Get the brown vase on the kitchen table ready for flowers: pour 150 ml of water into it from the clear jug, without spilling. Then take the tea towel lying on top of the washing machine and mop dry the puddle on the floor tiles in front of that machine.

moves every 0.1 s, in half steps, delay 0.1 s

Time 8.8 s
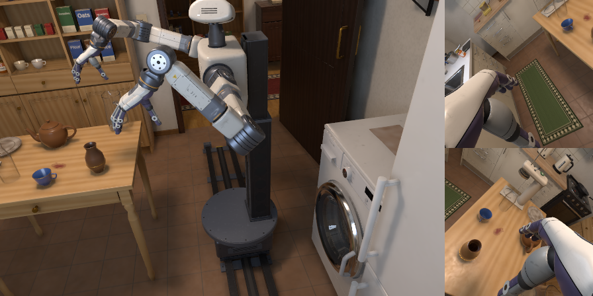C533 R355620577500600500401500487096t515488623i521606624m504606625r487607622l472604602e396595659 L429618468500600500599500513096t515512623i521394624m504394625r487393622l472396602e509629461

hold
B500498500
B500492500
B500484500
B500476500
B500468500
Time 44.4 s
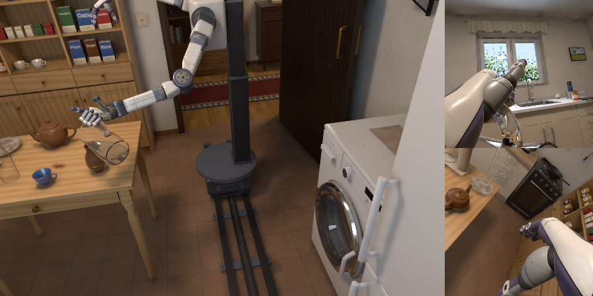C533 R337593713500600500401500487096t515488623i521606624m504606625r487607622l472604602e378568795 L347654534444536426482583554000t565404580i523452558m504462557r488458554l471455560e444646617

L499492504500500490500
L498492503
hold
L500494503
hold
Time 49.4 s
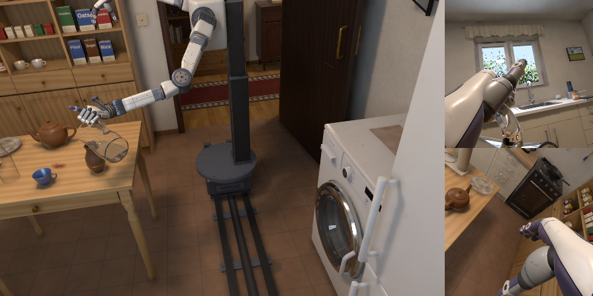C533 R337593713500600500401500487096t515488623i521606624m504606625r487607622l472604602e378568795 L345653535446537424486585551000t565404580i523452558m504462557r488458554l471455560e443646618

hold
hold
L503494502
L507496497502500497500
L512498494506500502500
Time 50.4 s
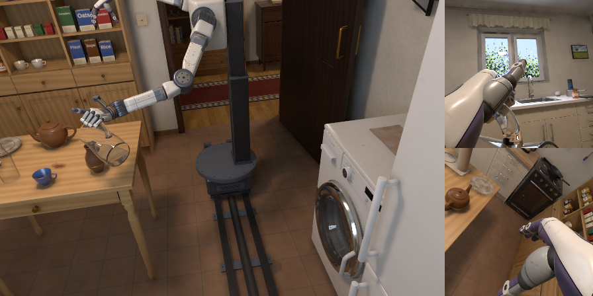C533 R337593713500600500401500487096t515488623i521606624m504606625r487607622l472604602e378568795 L348655532442538427479579558000t565404580i523452558m504462557r488458554l471455560e445646617

L522502483516500509500e513498489
L525500479519500511500e517496487
L527500475521502512500l500500499e519494487
L529500474521502512500e522492486
L530500475522502511500e523492485
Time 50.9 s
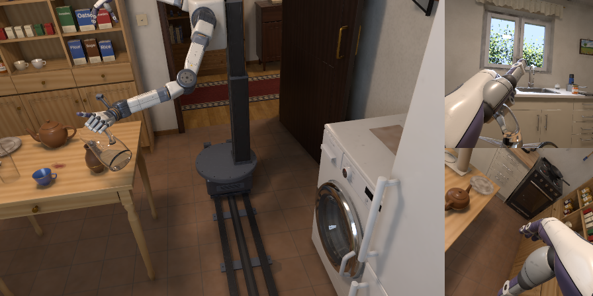C533 R337593713500600500401500487096t515488623i521606624m504606625r487607622l472604602e378568795 L354657527436540434470566569000t565404580i523452558m504462557r488458554l471455560e448646616

L531500480523502512500e527498487
L530500485522502513500e530498489
L530500499522502513500e536500491
L530500514524504515500e546502491
L532500535526504516500e559508493
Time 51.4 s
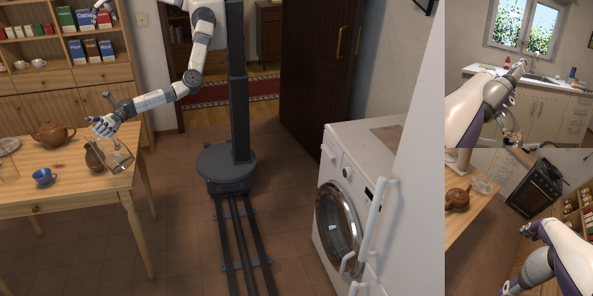C533 R336593713500600500401500487096t515488623i521606624m504606625r487607622l472604602e378568795 L361659524428540444462545581000t565404580i523452558m504462557r488458554l471455560e457646613

L532498555524504517500l500500499e567512496
L531498581524504517500i500499497e572516502
L528498601523504516500e571518511
L523500612523504516500e563522518
L519500614522504518500e554526524
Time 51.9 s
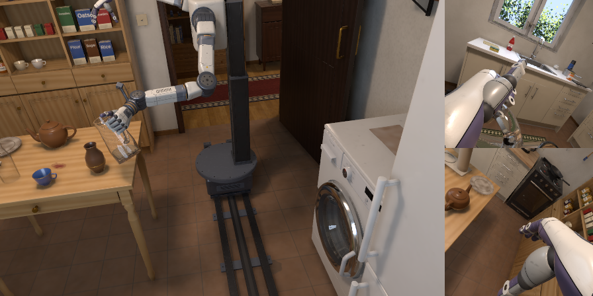C533 R337593713500600500401500487096t515488623i521606624m504606625r487607622l472604602e378568795 L368660544419536453459523588000t565404580i523452558m504462557r488458554l471455560e474652616

L511502616522506518500e541530529
L503504613521506515500e527532534
L493506610521506515500e513534537
L482508608521506515500e499536539
L473512606520506514500e487536542
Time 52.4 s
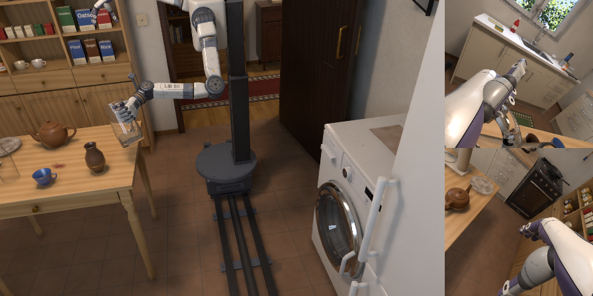C533 R337593713500600500401500487096t515488623i521606624m504606625r487607622l472604602e378568795 L368661569413530461461505592000t565404580i523452558m504462557r488458554l471455560e480659623

L466512603520504514500e479536544
L459514599519504511500e469534544
L455514593519506511500e465532546
L452516591519506511500e464530548
L451516593521506512500e462528549
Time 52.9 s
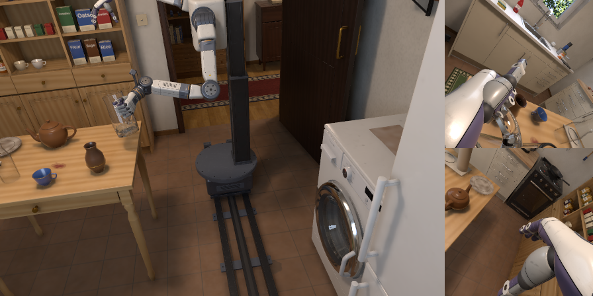C533 R337593713500600500401500487096t515488623i521606624m504606625r487607622l472604602e378568795 L356666596408523469466487593000t565404580i523452558m503462557r488458554l471455560e472670638

L452516591521506512500e461526551
L452516591521506512500e463524552
L452516591521506512500e462522554
L452514591521506512500e462518554
L453514590521506512500e463516555
